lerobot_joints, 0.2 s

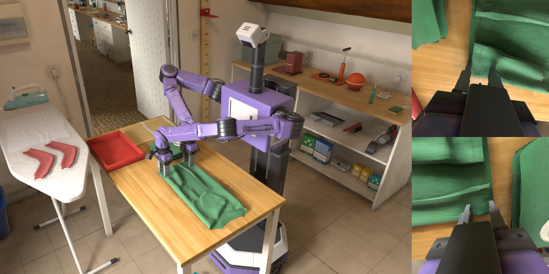R joints 120 45 41 136 -80 -67 104, 341 -164 816, 6 0 -100, -2 -100 0, 39. L joints 96 -23 58 49 -41 -81 -92, 490 -167 817, 4 0 -100, 1 100 0, 41. Torso joints 702. Base. Camera 1105 968 1763, -53 -68 -50, -79 61 0
{"right_j1.pos": 120.2, "right_j2.pos": 45.1, "right_j3.pos": 41.0, "right_j4.pos": 136.4, "right_j5.pos": -79.5, "right_j6.pos": -66.5, "right_j7.pos": 104.5, "right_grip.pos": 42, "left_j1.pos": 96.1, "left_j2.pos": -22.9, "left_j3.pos": 58.5, "left_j4.pos": 49.1, "left_j5.pos": -40.9, "left_j6.pos": -80.8, "left_j7.pos": -91.8, "left_grip.pos": 43, "t1.pos": 702.4, "forward.pos": 0.0, "left.pos": 0.0, "turn_left.pos": 0.0}

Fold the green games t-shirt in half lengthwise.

{"right_j1.pos": 120.0, "right_j2.pos": 45.0, "right_j3.pos": 40.8, "right_j4.pos": 136.3, "right_j5.pos": -79.5, "right_j6.pos": -66.3, "right_j7.pos": 104.2, "right_grip.pos": 42, "left_j1.pos": 95.9, "left_j2.pos": -23.1, "left_j3.pos": 58.4, "left_j4.pos": 48.7, "left_j5.pos": -40.8, "left_j6.pos": -81.0, "left_j7.pos": -91.9, "left_grip.pos": 44, "t1.pos": 701.1, "forward.pos": -0.2, "left.pos": 0.0, "turn_left.pos": 0.0}
